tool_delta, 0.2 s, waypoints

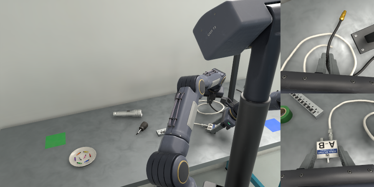R 329 782 960, -59 76 25, 39 0 92, 54. L 356 755 1165, 3 91 42, 98 6 -19, 6. Camera 802, -3 50 86, 100 6 0

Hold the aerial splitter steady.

R500500500500500500490 L491459475515509506494
